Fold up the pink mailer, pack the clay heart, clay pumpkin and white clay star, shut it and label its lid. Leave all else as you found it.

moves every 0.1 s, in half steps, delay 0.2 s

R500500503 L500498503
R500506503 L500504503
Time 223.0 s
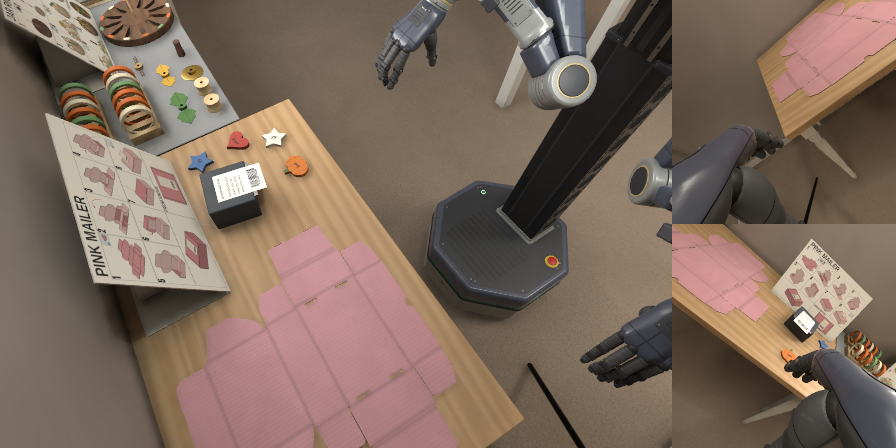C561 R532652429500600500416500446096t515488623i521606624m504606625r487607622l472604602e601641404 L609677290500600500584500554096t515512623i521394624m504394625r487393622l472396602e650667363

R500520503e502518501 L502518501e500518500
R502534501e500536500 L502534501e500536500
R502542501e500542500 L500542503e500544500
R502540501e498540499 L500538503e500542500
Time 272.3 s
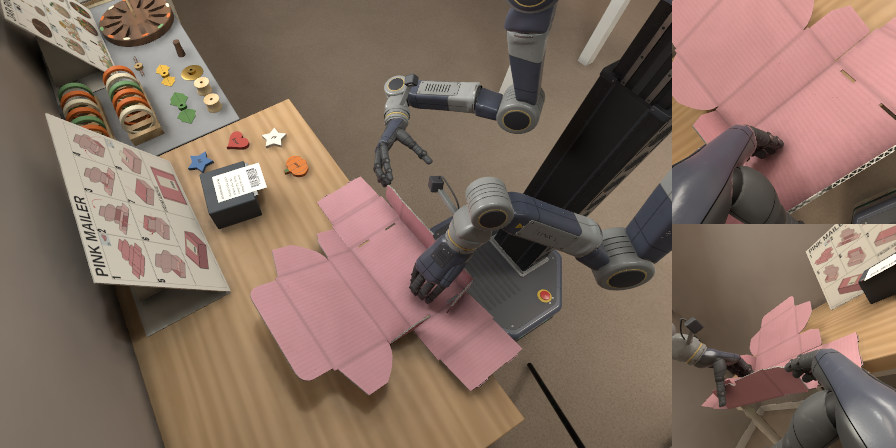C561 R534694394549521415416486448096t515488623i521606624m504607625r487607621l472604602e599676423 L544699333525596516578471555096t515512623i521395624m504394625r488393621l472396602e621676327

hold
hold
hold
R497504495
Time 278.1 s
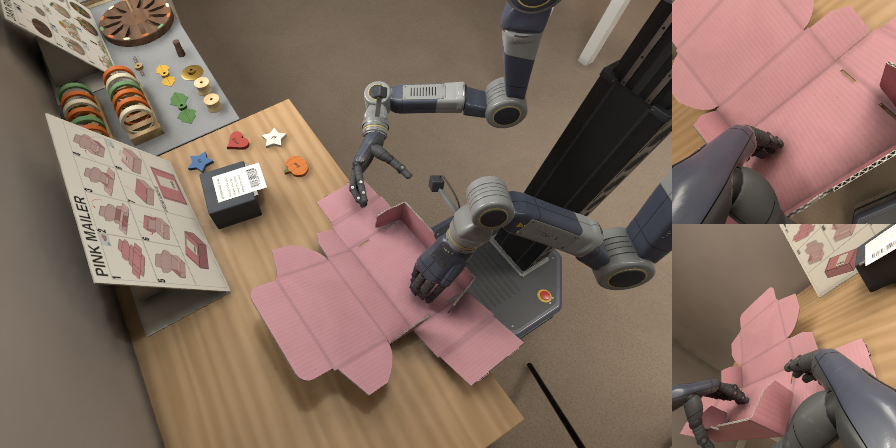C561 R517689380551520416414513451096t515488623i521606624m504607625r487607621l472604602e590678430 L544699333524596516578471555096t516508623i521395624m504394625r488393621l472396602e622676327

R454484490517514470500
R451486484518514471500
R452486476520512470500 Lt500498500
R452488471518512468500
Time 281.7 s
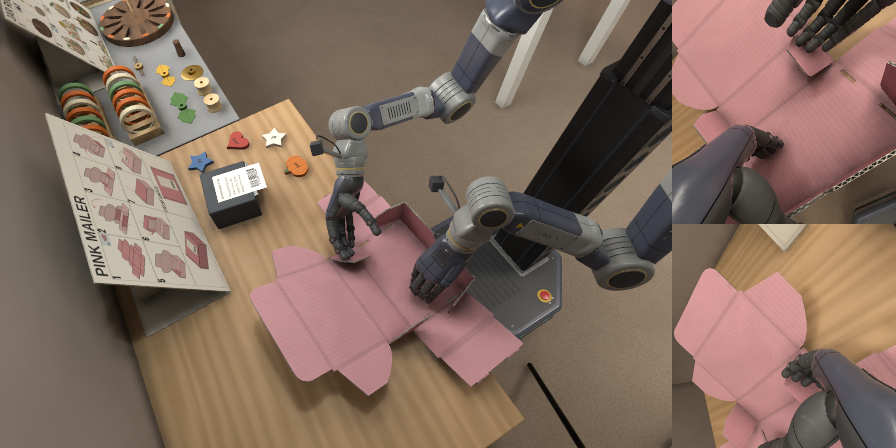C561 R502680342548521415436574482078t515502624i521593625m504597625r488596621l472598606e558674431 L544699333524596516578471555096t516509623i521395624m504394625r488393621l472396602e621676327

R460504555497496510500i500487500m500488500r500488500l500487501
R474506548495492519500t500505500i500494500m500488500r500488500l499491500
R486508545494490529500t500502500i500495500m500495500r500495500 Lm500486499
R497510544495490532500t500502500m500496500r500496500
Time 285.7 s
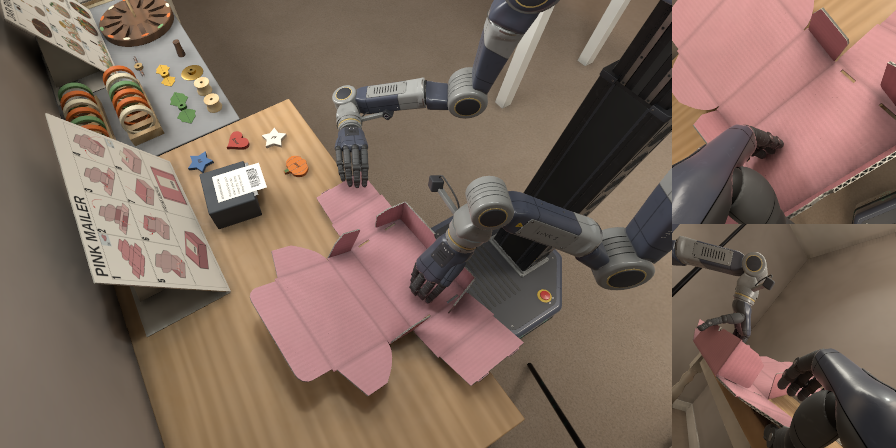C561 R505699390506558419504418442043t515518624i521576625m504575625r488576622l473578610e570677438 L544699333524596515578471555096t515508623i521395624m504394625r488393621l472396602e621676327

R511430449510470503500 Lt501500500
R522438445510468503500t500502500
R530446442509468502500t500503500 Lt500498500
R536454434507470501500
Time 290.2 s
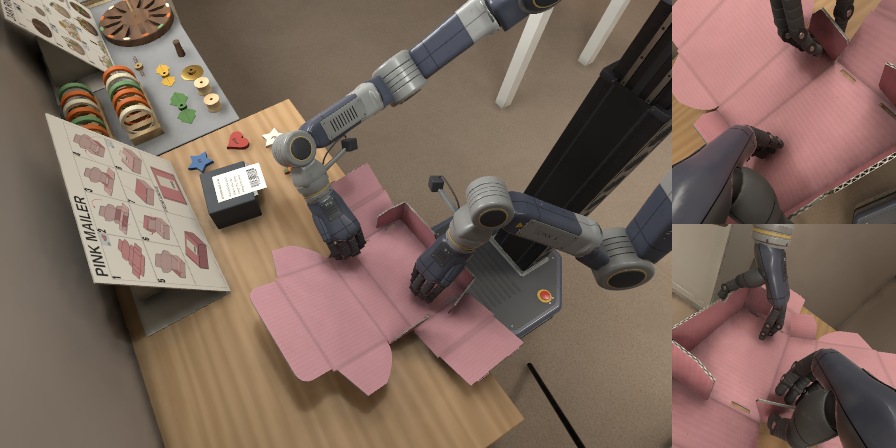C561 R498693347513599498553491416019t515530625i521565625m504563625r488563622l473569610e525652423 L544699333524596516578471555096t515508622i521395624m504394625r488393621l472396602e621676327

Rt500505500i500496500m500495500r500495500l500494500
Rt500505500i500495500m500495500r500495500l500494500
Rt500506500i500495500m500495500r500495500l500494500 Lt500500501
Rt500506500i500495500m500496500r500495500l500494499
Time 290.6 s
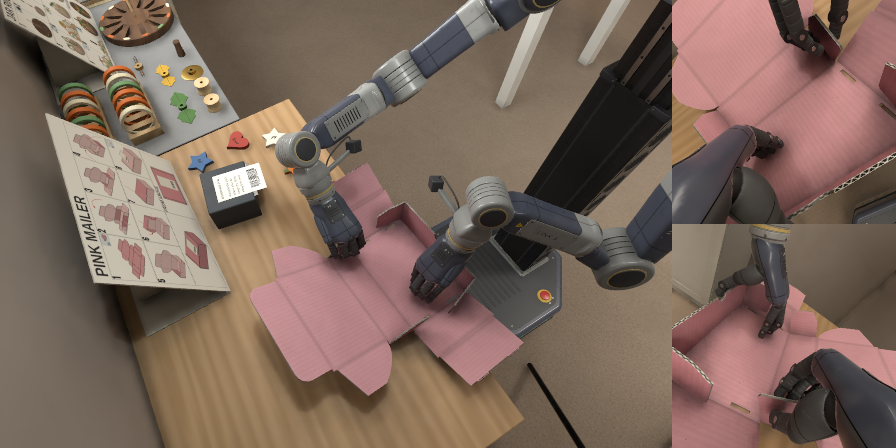C561 R499693347511599499553493415008t515535625i521561625m504556625r488557622l473562610e526652423 L544699333524596516578471555096t515508622i521395624m504394625r488393621l472396602e622676327

R500502500499500502500t500501499i500495500m500499500r500499500l500495499
R506504505493500512500i500495500m500500499
R514504511485500524500t500509497i500498499m500497498r500498499l500495500
R518504512479500529500t502521493i499493497m500494498r500497499
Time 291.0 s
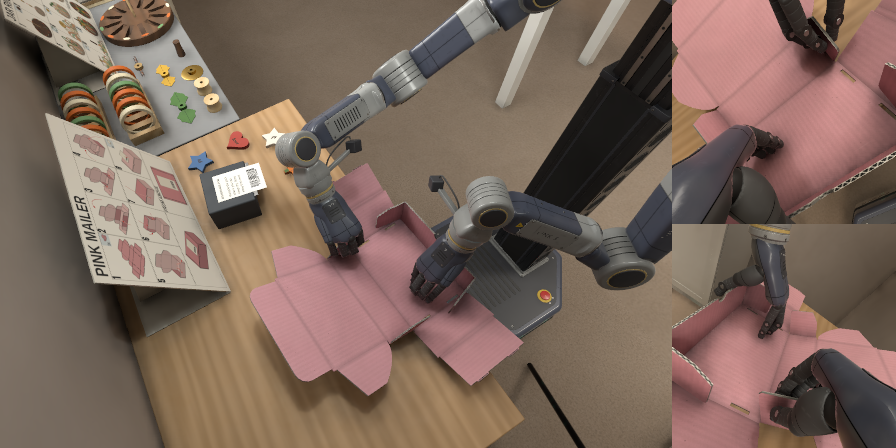C561 R499692346511599499553493415001t515538626i521555625m504553626r487553622l473555609e526653424 L544699333524596516578471555096t515510623i521395624m504394625r488393621l472396602e622676327

R518506512477500531500t504532487i499488494m501491497r501496498l501499500
R518508512479500529500t504533484i499486493m501490495r501494498l502497499
R518510512480502528500i499485493r501494497l503497499
R518512512480502528500t504531485m501489494
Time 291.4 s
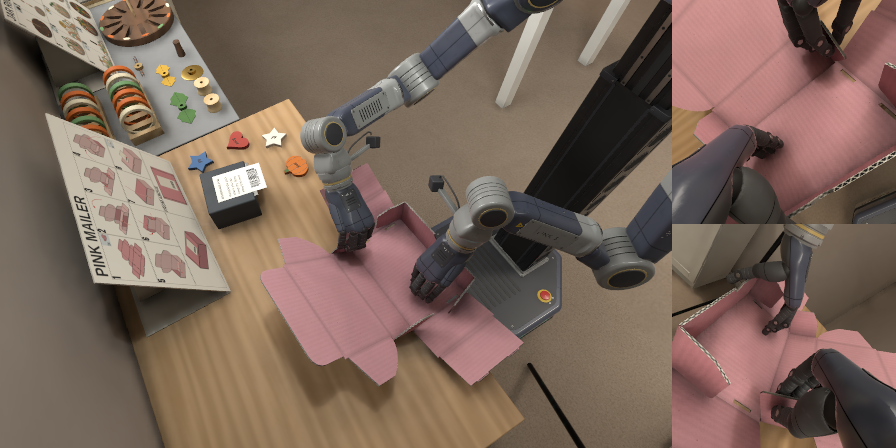C561 R501693348493599486554492416000t515540625i521553625m503553626r487554622l471552610e536663433 L544699333524596516578471555096t515509623i521395624m504393625r488393621l472396602e622676327

R518512510480500530500
R517514511479500529500l503497499
R515516510480500528500 Lm501486499
R515516510480500528500
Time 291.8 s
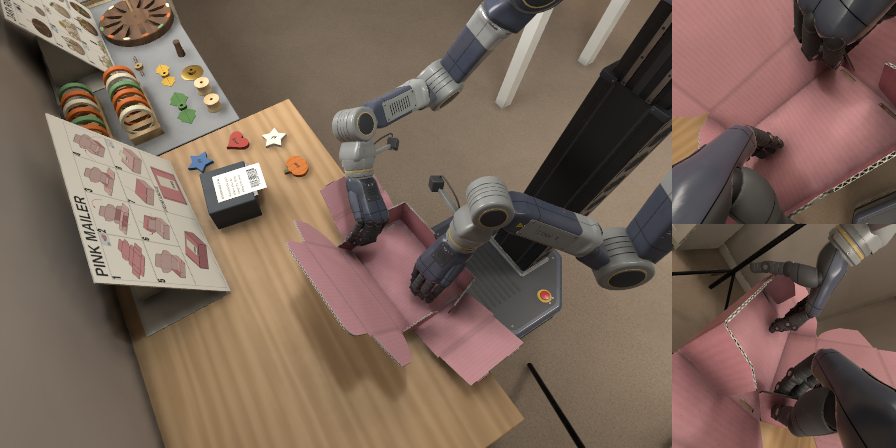C561 R505694351467589469556492418000t516541625i524553625m505553626r487553622l472552610e553672439 L544699333524596516578471555096t515509623i521395624m504393625r488393621l472396602e622676327

R514518509480500528500
R514520509479502529500
R512522507480502528500i496485493l504498499
R507518504486500520500
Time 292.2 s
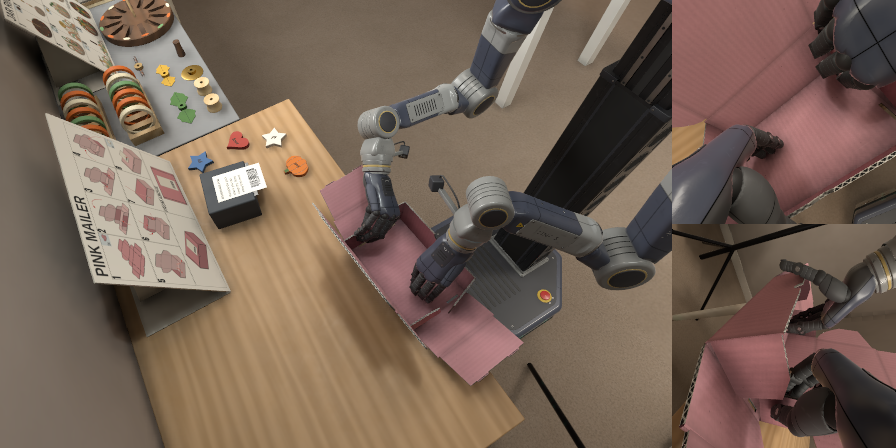C561 R507697353449573455558491419000t516541625i524553625m505553626r487553622l472551609e575678437 L544699333524596516578471555096t515509623i521395624m504393625r488393621l472396602e622676327

R504514501491500511500
R500512500495500506500
R498512499496500505500
R498512499496500502500
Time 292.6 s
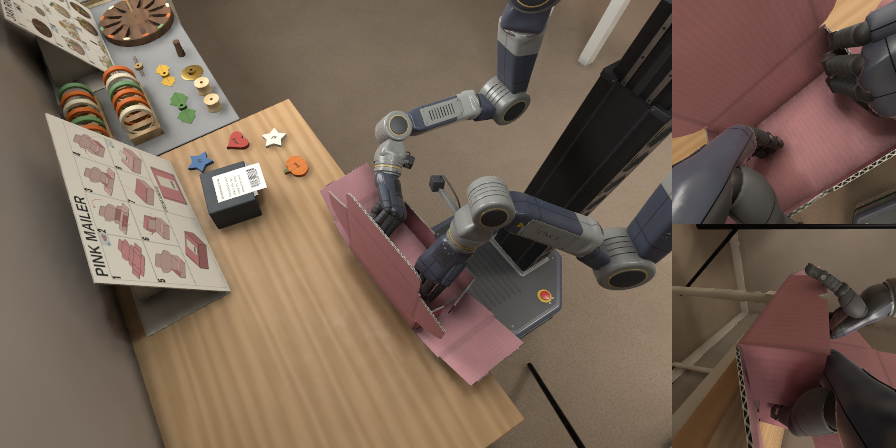C561 R509699354437558448559492420000t516541625i523553625m505553626r487553622l473552609e590678432 L544699333524596516578471555096t516509623i521395624m504393625r488393621l472396602e622676327

hold
hold
Rl505498498 Lm500487499
hold
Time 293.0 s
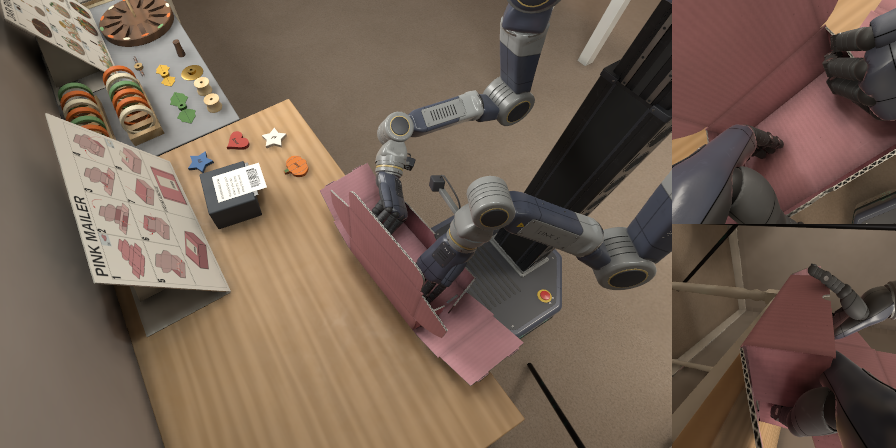C561 R509699354436557448559492420000t516541625i523553625m505553626r487554622l473552609e592678431 L544699333524596516578471555096t516508623i521395624m504393625r488393621l472396602e622676327

hold
Rl503500499
Lm500488498
hold
Rl503500499
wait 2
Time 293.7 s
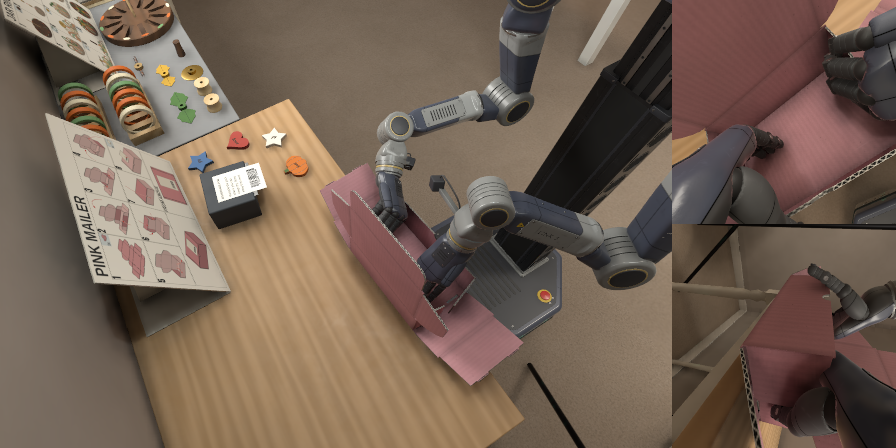C561 R509699354436557448559492420000t516541625i523553625m505553626r487553622l474554608e592678431 L544699333524596516578471555096t516508623i521395624m504393625r488393621l472396602e622676327

Rl502501500
hold
Lm500489500
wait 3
Rt504531485l500500499
Lm500489500
hold
Ri496484492l500501500
Rr501494497l498504501
Lm500489499
Ri499485493
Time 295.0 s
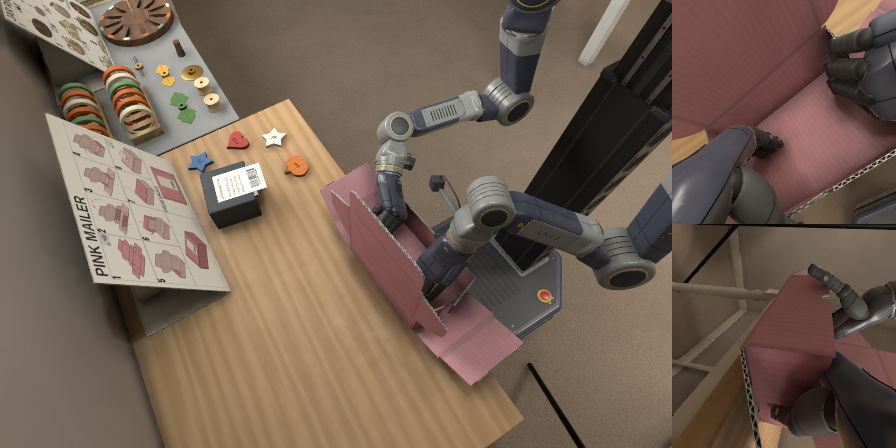C561 R509699354436557448559492420000t516541625i523553625m505553626r487554622l475556608e592678431 L544699333524596516578471555096t516509623i521395624m504393625r488393621l472396602e622676327

Lt500498501i500501501m500492500r500502500l500501500
L511526506t500495502i500509501m500507501r500510500l500507504
Ri496484492m500489494 L515516507t500495501i500512501m500512500r500513500l500508504
L516502508t499497500i500513500r500512500
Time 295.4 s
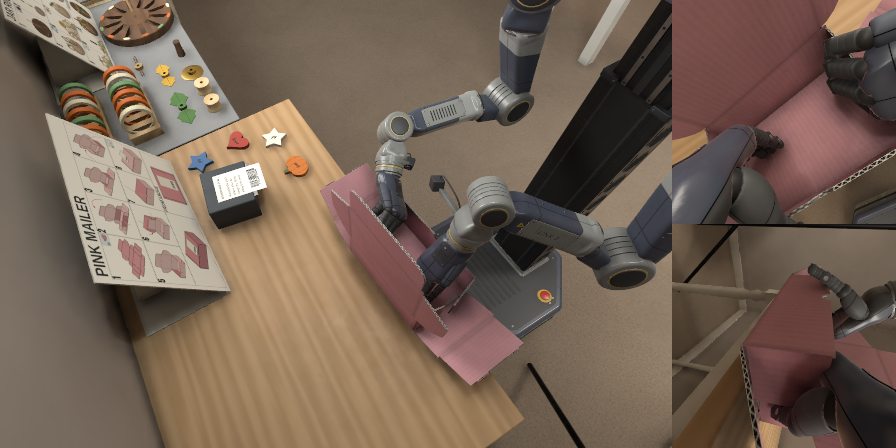C561 R509699354436557448559492420000t516541625i524553625m505553626r488553622l473559608e592678431 L544699333524596516578471555096t515509623i521396625m504393625r488395621l472397603e622676327

L515486510t499499500i500511500m500515501r500513500l501507503
L508464506i500512500m500513500r500513500l500508503
L505450504i500512500m500512500r500512500l500515502
L505434491502504504500i500510500m500512500r500505500l500514501
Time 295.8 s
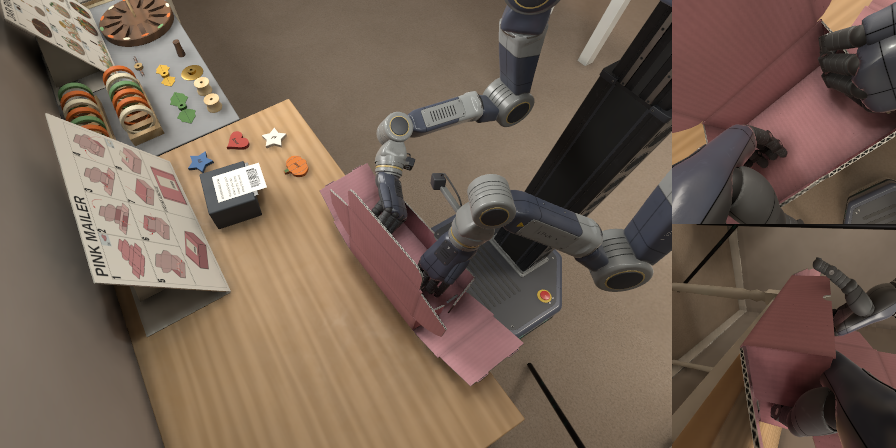C561 R509699354437557448559492420000t516541625i522553625m504553626r488553622l473559608e592678431 L547697335529594519577465554081t515506624i521413625m504406625r488412621l472406607e621676327

L506420474503512515500i500505500m500512500r500505500l500505500
L509420461504518521500t500491501i500503500m500501500l500503500
L513432459502520523500t501477501i500508498m500502499r500503500
L516450461501522524500t500493500i500501500m500503500
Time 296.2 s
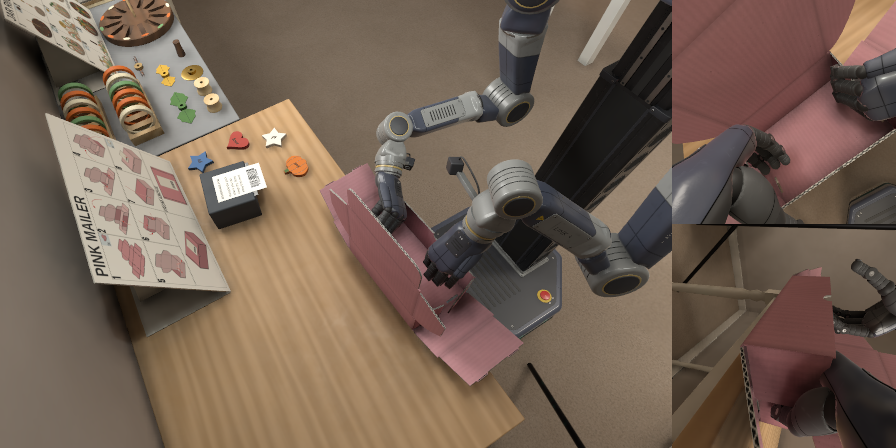C561 R509699354437557448559492420000t516541625i522553625m504553626r488553622l473559608e592678431 L547681331523595519582471549068t515506624i521424625m504422625r488422621l472419609e616674324

L520464462501524524500t500493499
L520472462503524525500t500493499
L520476462503524525500
L523480462501526524500t500493500i500504500m500502500
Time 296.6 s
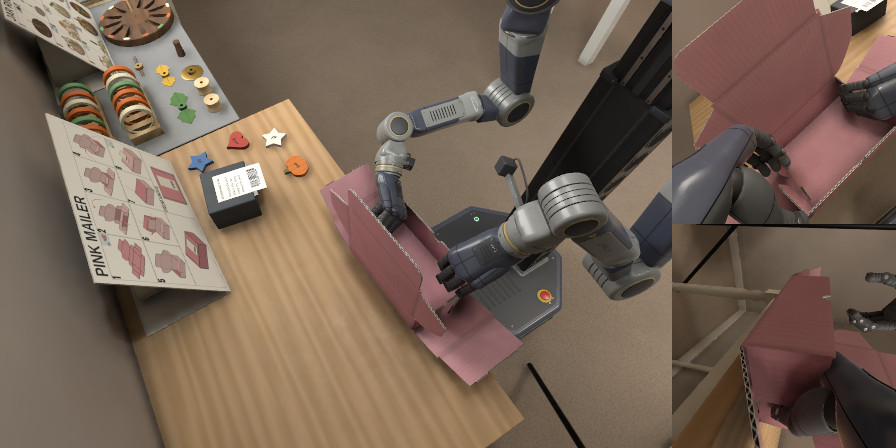C561 R509699354437557448559492420000t516541625i522553625m504553626r488553622l473559608e592678431 L550671323510598517592484535053t515493625i521426625m504424625r488424621l473422609e621674322

L522484461501526524500t501483497i500510498m500505499
L522486461502524523500t500495500i500501500m500501500
L520488462502524523500t500501500i500495500m500498500
L520494462501524524500
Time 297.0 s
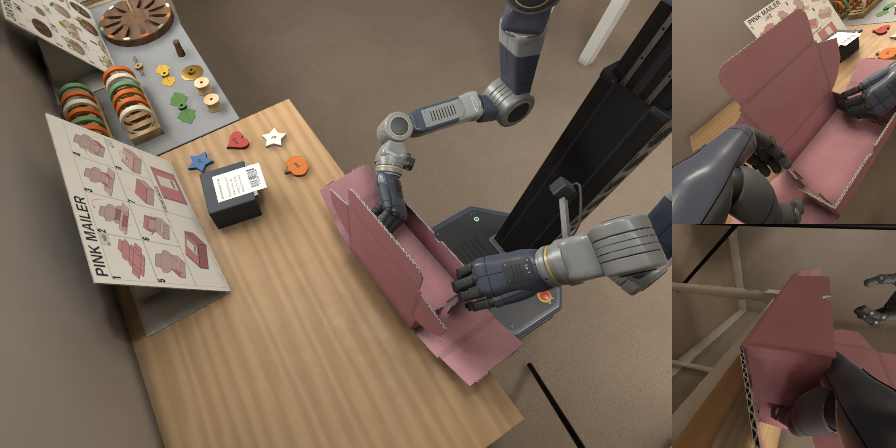C561 R509699354437557448559492420000t516541625i522553625m504553626r488553622l473559608e592678431 L555666313493598518599505514032t516477623i521432624m504428625r488424621l473422609e628676326

L520498462501524524500
L519502464501526524500
L521504465501526524500
L522508464503524525500
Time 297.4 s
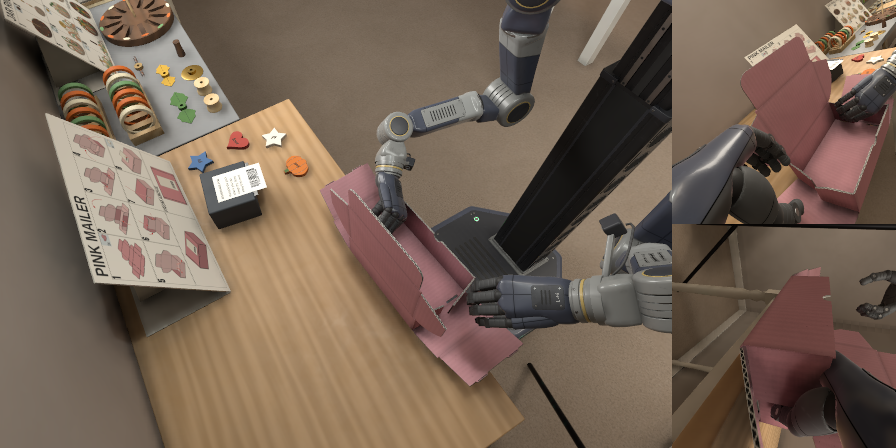C561 R509699354437557448559492420000t516541625i522553625m504553626r488553622l473559608e592678431 L559665305478595522597523495041t515481624i521425625m504425625r488424621l473422609e631677328

L522508464503524525500
L521510465501524524500
L521512465501524524500e506496477
L521512465503524525500
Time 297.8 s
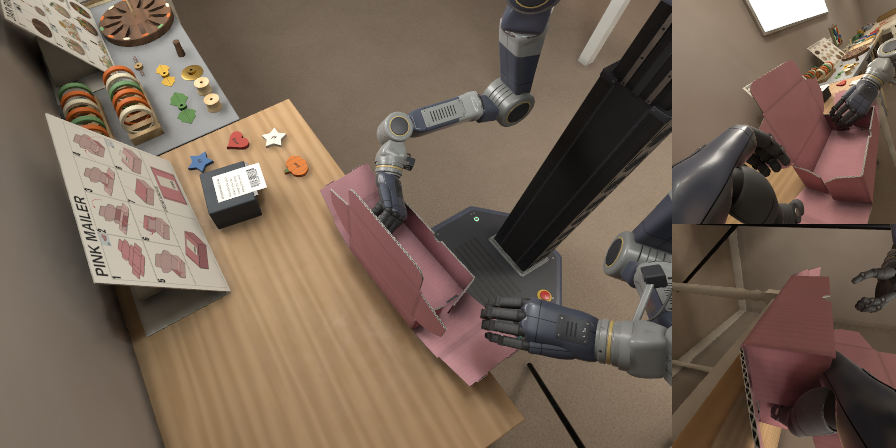C561 R509699354437557448559492420000t516541625i522553625m504553626r488553622l473559608e592678431 L563666297465589529588542478041t515481624i521425625m504425625r488424621l473422609e632677327

L521514465501524524500
L519518467501524524500
L518522468502524523500
L520536462500520518500
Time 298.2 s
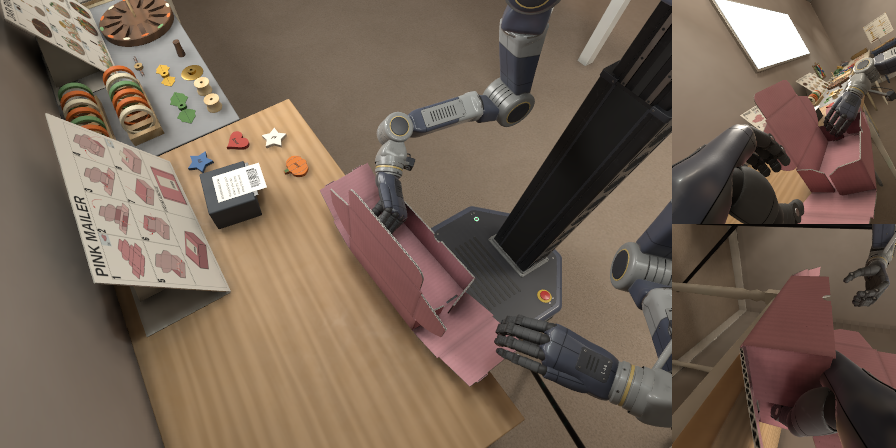C561 R509699354437557448559492420000t516541625i522553625m504553626r488553622l473559608e592678431 L567669290455581537573558463042t515481624i521425625m504425625r488424621l473422609e633676322

L521554455497510510500e516488464
L520566454492504504500e529488464
L517572457490504502500e521486468
L511570468490504502500
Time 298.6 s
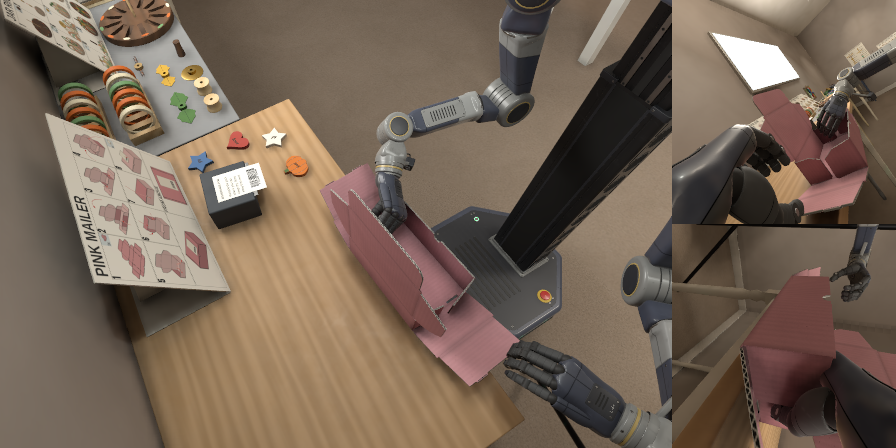C561 R509699354437557448559492420000t516541625i522553625m504553626r488553622l473559608e592678431 L572678280450575543561566455042t515481624i521425625m504425625r488424621l473422609e634673314

L503564477490504502500
Rt505530486m500488494 L497554485490504502500
L494544492489504504500
L482534509486502507500
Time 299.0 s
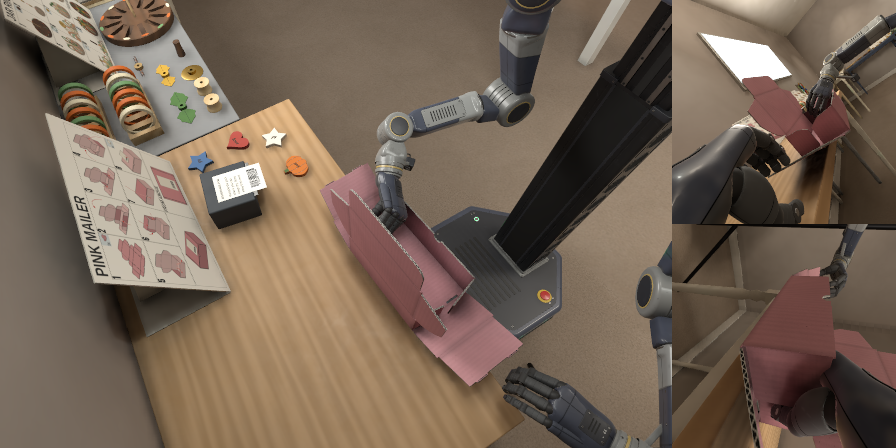C561 R509699354437557448559492420000t516541625i522553625m504553626r488553622l473559608e592678431 L574693273449577539557564449042t515481624i521425625m504425625r488424621l473422609e636671308

L469524532484500513500
L465504539489504520500
L471478533500508526500
L472464531508514528500
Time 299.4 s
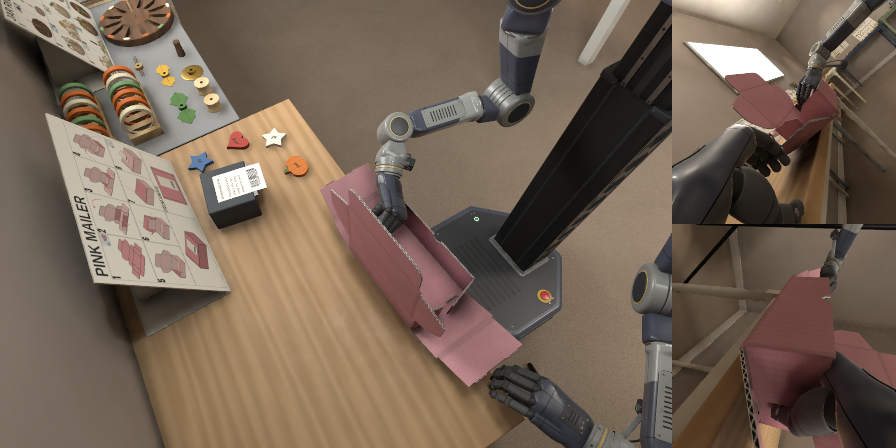C561 R509699354437557448559492420000t516541625i522553625m501552626r487553621l473559608e592678431 L569700276444576533551563442041t515481624i521425625m504425625r488424621l473422609e635671310

L468462539511516527500m500498501
L465460543511518527500m500497501
L461458548510520526500
L457460553508520525500
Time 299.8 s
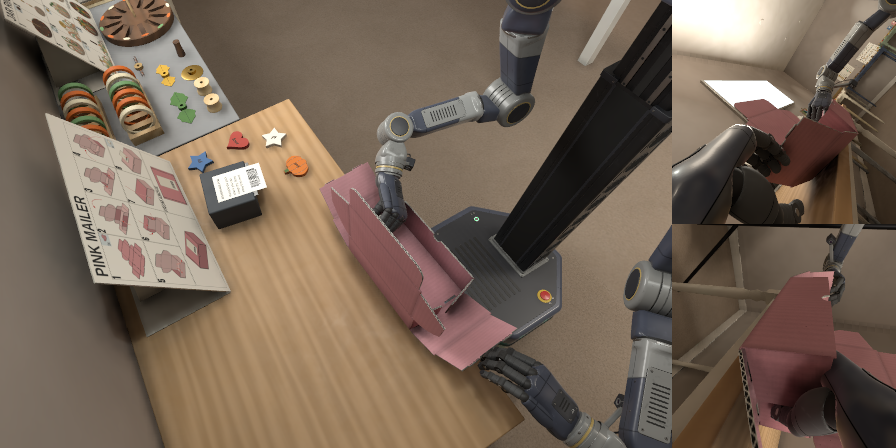C561 R509699354436557448559492420000t516541625i522553625m501552626r488552621l473559608e592678431 L562691283433560543531575442041t515481624i521425625m504426625r488424621l473422609e633672311

L457464553505520522500
Rt505531485i497482491m504488493r501496498 L456468554499520517500
L455472559493518512500
L457480558486512507500e492502506
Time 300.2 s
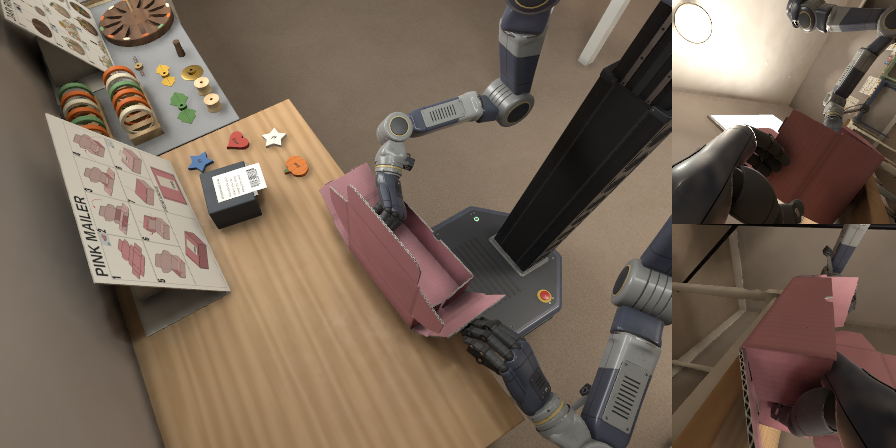C561 R509699354436557448559492420000t516541625i522553625m501552626r488552621l473559608e592678431 L554684293431547555510581443042t515481624i521425625m504424625r488424621l473422609e627671311

Rt503531485m497490494r500497499 L463490552482504500500m501499500
L470496543481498495500m501500500
L476502535478494492500m500501500
L483508527476488491500i500499501
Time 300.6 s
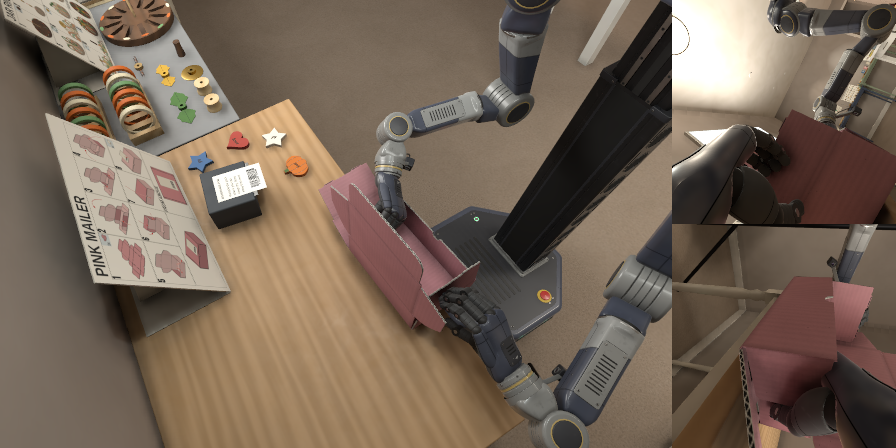C561 R509699354436557447559492420000t517541625i523553625m506552626r488552621l473559608e592678431 L543679306434550555501574433042t515481624i521425625m504424625r488424621l473422609e625672312

L489512522475486487500
R500510500497498503500 L493514518473484486500i501498501
L493514515473484486500
R500510500m501489493r501496498 L493516512473484486500
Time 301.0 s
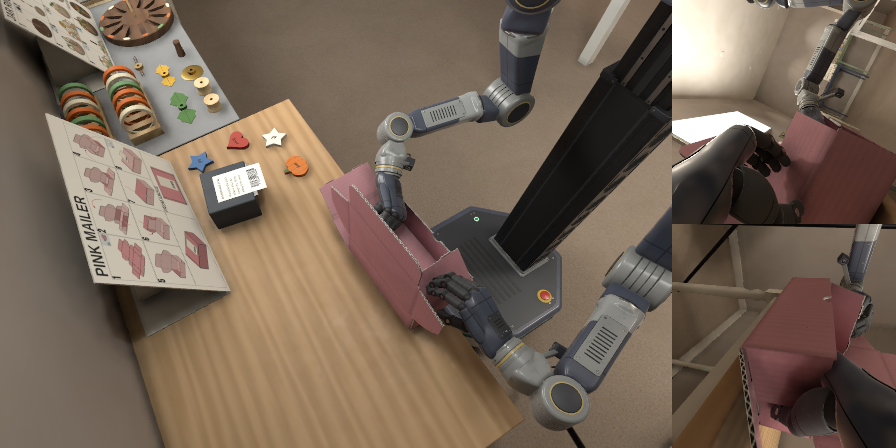C561 R509699354436557448559492419000t516541625i522553625m504552625r488552621l473559608e592678431 L541681310434563542511563423041t515481624i521426625m504425625r488424621l473422609e628674318

L494516511472484487500i500498500
L497518510473484488500
L500524513474486491500
L500528513475488493500i500501500
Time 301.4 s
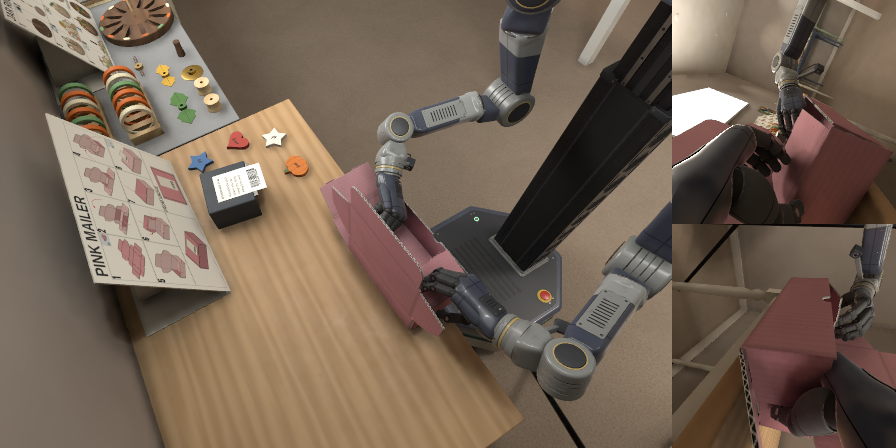C561 R509699354436557448558492419000t516541625i522553625m504552625r488552621l473559608e592678431 L539685312439577516528541413043t515481624i521423626m504425625r488424621l473422609e631676324

L497528510476488491500i500502500
L495528506482488490500
L497528503488492493500
L499530502i500503500
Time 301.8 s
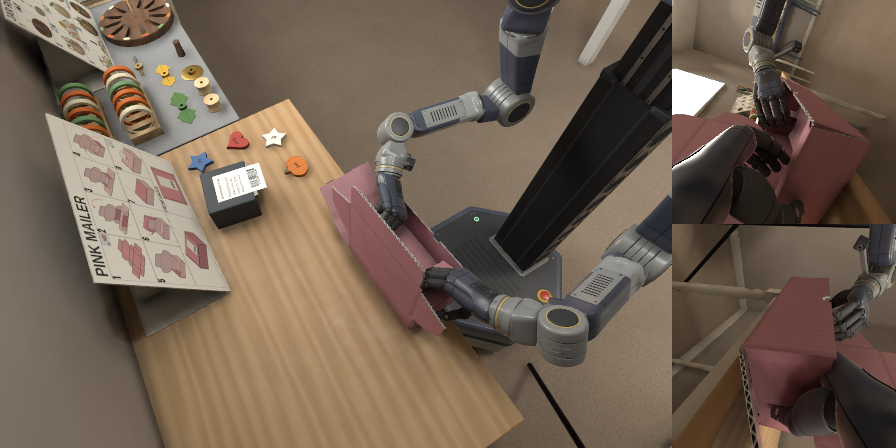C561 R509699354436557448559492419000t516541625i522553625m504552625r488552621l473559608e592678431 L539691313444582496539523411043t515481624i521423626m504425625r488424621l473422609e633678331

L500530500498498499500
L500522500
L500510500498500499500
Li500503499
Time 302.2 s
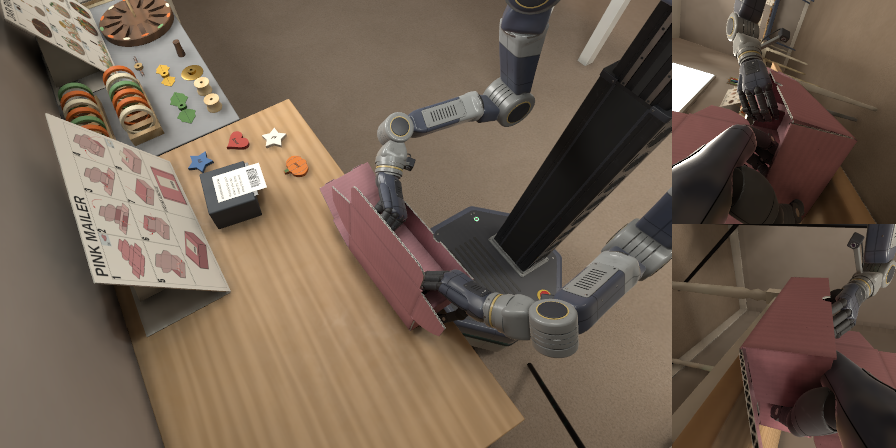C561 R509699354436557448559492419000t516541625i522553625m504552625r488552621l473559608e592678431 L539697313446584491543518411042t515481624i521424626m504425625r488424621l473422609e635678333

hold
Lm500501500
L498500499496496499500t500496500i501500500m500505500r500505500l500505500
L497502497488490495500m500505500
R498508499495498503500 L497504497484486492500t500496500i500499500m500505500r500505500l500505500
